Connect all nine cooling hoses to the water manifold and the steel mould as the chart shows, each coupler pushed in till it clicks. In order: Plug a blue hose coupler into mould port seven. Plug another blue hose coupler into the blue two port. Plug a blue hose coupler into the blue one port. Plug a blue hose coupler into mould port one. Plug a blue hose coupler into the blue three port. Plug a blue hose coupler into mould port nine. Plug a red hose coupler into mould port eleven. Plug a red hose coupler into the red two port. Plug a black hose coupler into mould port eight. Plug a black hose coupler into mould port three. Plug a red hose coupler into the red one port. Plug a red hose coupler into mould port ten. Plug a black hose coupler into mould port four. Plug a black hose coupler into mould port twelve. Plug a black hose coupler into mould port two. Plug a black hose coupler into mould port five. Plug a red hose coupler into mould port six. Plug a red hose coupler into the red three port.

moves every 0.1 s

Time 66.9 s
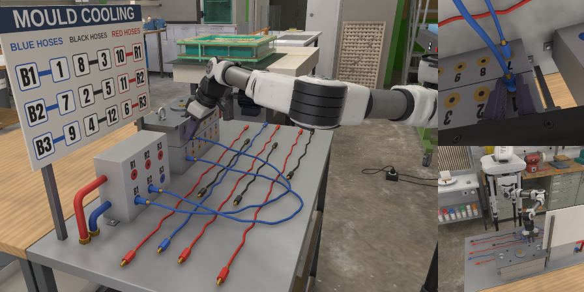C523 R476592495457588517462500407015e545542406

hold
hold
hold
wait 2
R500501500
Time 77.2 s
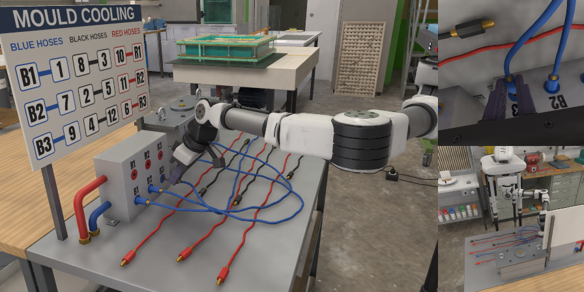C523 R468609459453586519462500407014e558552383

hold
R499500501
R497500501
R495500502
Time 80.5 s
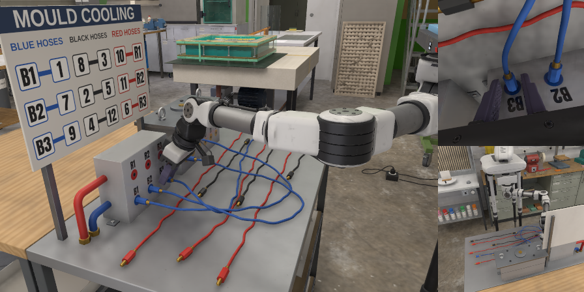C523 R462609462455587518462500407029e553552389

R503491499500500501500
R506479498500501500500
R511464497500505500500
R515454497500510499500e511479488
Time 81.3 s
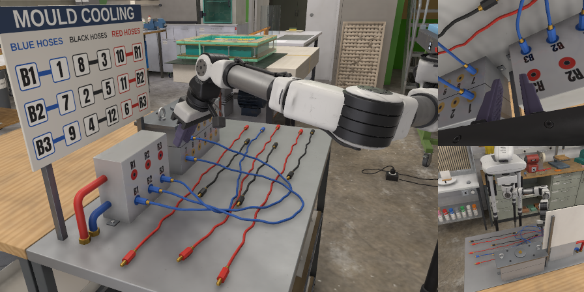C523 R475582467461587529440500420025e559542383

R529491547500515500500e492494511
R529497550500515500500e489498514
R529500551500516500500e487500517
R528500551501516500500e486501519
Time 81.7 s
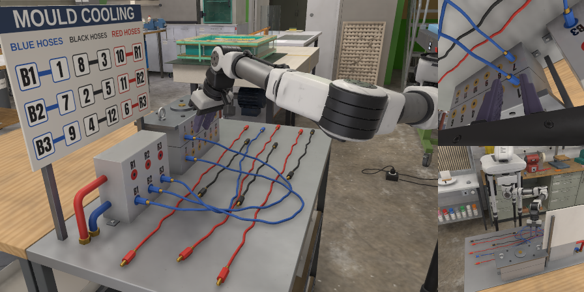C523 R487581487468587537424500435025e555540388

R528500551501515500500
R529499551500515500500
R529500550500515500500e484503526
R529501550500516500500e485501527
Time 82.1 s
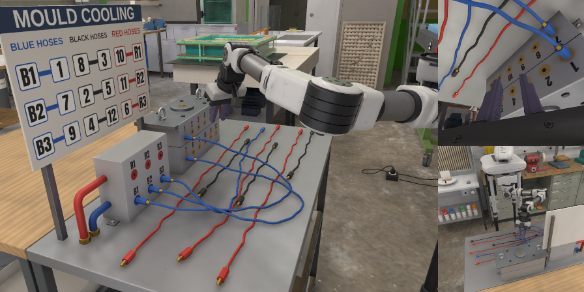C523 R499581507476587543412499452025e549541398

R529501550501516499500e485501530
R529500550500515499500e485501533
R528500550500515500500e486501535
R529500550501515500500e487502537
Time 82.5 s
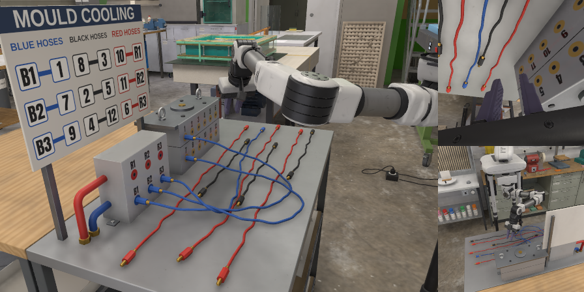C523 R511581527486587547404500473025e543541411

R529500550501515500500e488504539
R529500550501515500500e490502539
R529503549500515500500
R529507548500515500500
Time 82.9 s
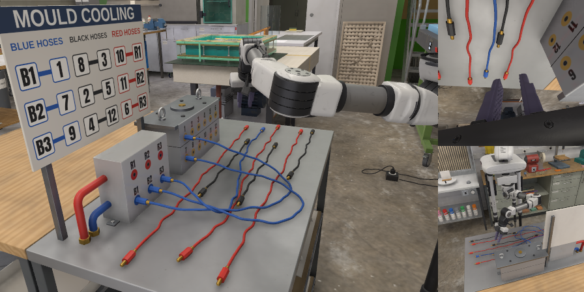C523 R523582547497587549400500494025e538542427

R528512548500516500500e495510543
R526517547501516500500e497512544
R525522546501515500500e499516544
R524527543501515500500e501518543
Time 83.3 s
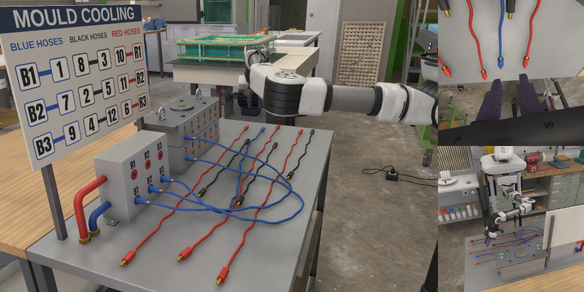C523 R534589566508587549401500516025e537547446

R522532541500515500500e503521541
R521535538500515500500e506523539
R517533531500513500500e507521534
R512527523501510500500e506516524
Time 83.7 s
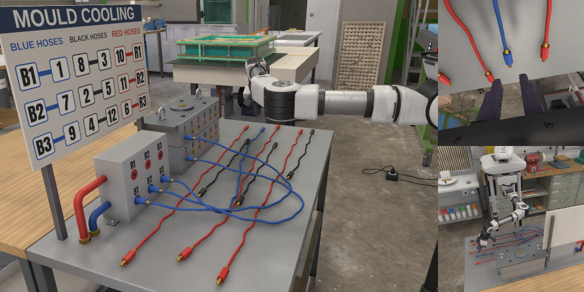C523 R541601579517587547406501533025e539556462

R506514513501505500500
R503506505
hold
hold
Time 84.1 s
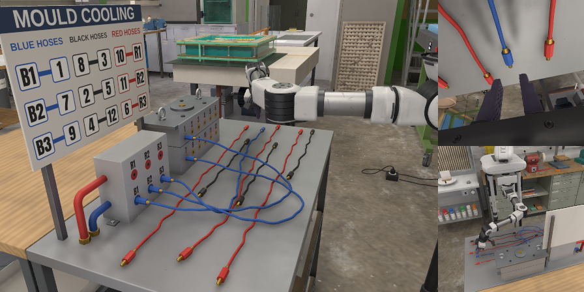C523 R543605583519586546407500537025e540558466

R501508501500501501500
R501516502
R502522503
R501522502500501500500
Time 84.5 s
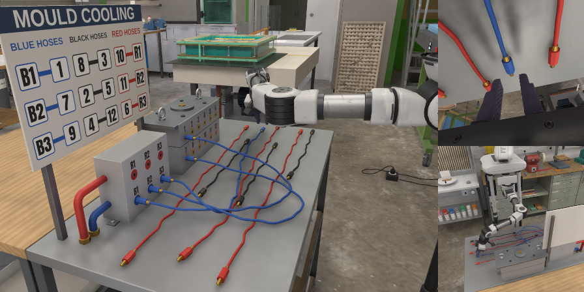C523 R544611584519587546408500538025e541561466

R501519501
R500516501
R499513501
R500512500e500502500
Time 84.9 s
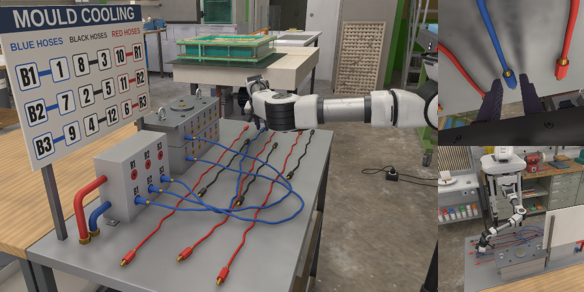C523 R544618584519587546408500539025e541565467

R500508499
hold
hold
R500502499499500500475
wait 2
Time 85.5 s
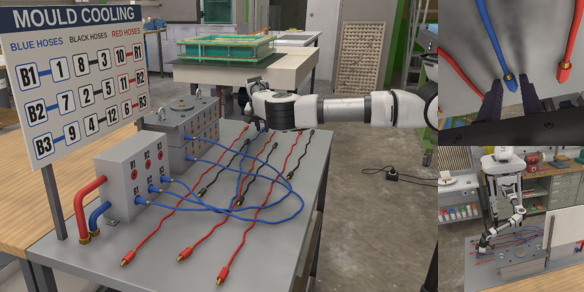C523 R544618584519587546408500539025e541565467

hold
hold
hold
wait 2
R499489500500498500500
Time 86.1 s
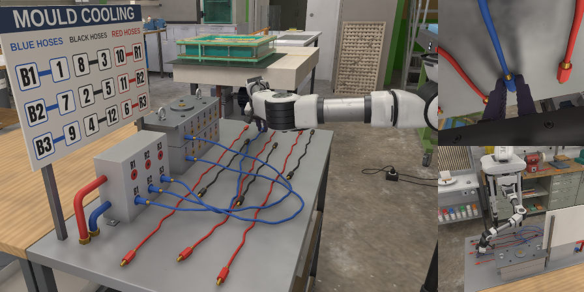C523 R544618584519587546408500539015e541565467

R499475499500495500500
R498461497500489501500
R496455494500484501500e495469489
R493454491500481500500e495466486
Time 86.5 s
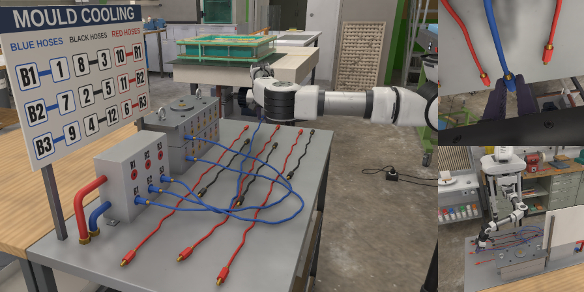C523 R543605583512587548403499526015e540557464

R489456487500480500500e497468483
R486459482500480500500e497471478
R483465476500480500500e498473476
R479468471500480500500
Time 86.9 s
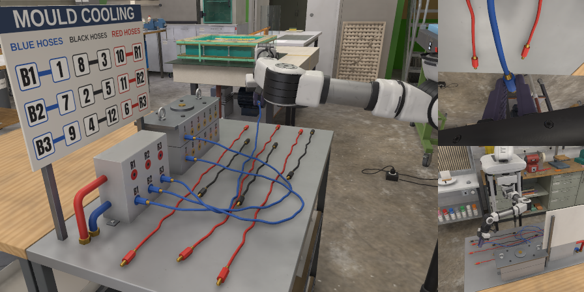C523 R537587574497587550400499495015e538544456

R477477466500480500500
R474483463500480500500
R472489461500480500500e501485466
R472495460500480500500e502486467
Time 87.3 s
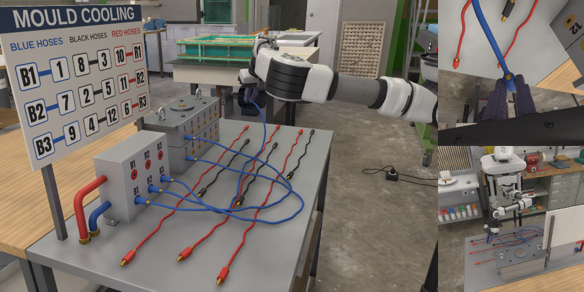C523 R526581559483586547406500467015e538537443

R472498460500480500500e503489468
R472500460500480500500e504491469
R472500459500480500500
R472499459500480500500
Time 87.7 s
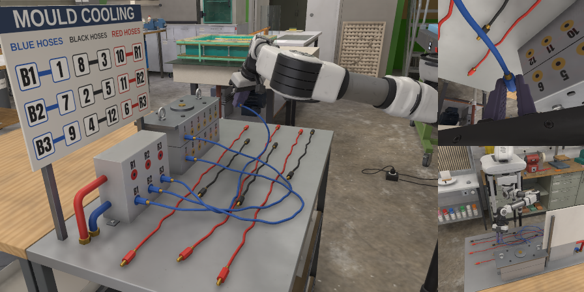C523 R514581542471586541419500441015e540533430

R472500459499480500500e506492475
R472500459499480500500e507490477
R472501459500480500500e507492478
R473506460500480500500
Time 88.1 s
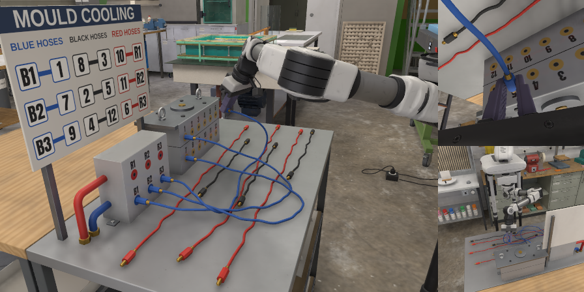C523 R503581526461586531439500421015e542531420

R473512462500480500500
R476523469499481501500
R479533477500483501500e498510498
R485545489500489500500e495517503
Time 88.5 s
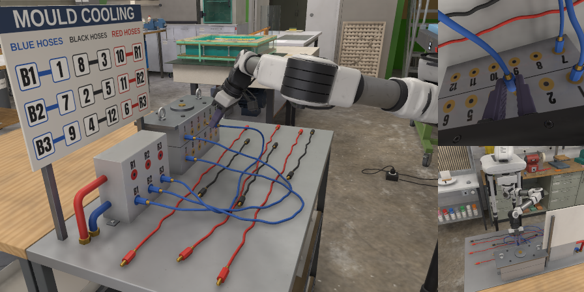C523 R493591515454586520461500408015e543533415

R489551498e493524507
R491547503e493525509
R492536504e495519508
R495519502500500501500e498509503
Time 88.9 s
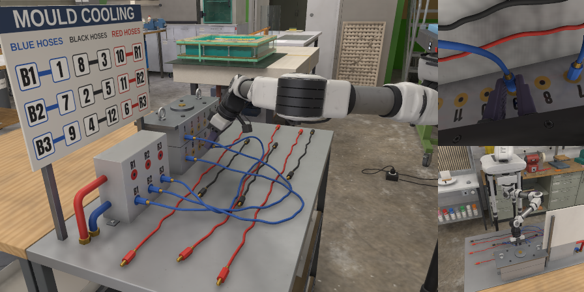C523 R490609516454587519462500407015e540542418

Re499504502
hold
hold
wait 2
R500501500
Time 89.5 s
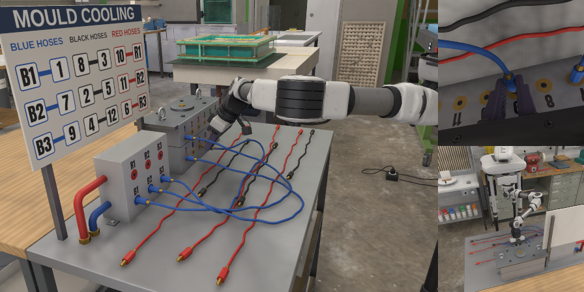C523 R489609516453586519462500407015e540543419

R498502501500500499500
R497503501
R495501502
R494500502
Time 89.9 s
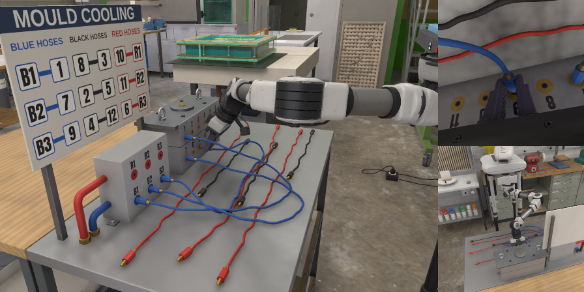C523 R488610516454587519462500407015e540544419

R494500502
R495500502
R494501503
R493501503
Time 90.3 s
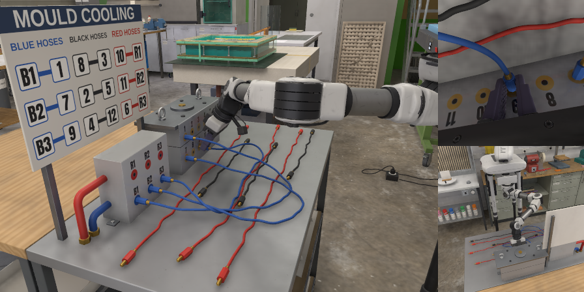C523 R486610517454587519462500407015e539544421

R493501503
R492501503
R490501504
R490501504
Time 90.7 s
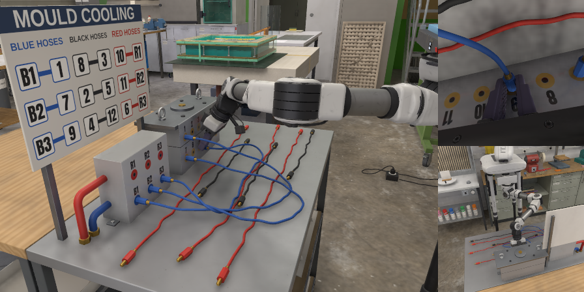C523 R485610518455587518462500407015e539545422

R490501504
R488501505
R499502501500500500500
R499501501501500501500
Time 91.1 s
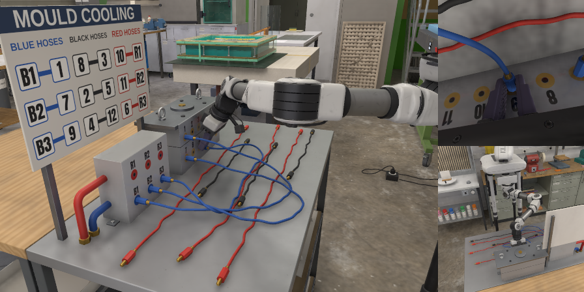C523 R485610518456588518462500407015e539545423

hold
hold
hold
hold
R500501500500500500500
hold
hold
hold
R500500500
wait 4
R500500500500500500514
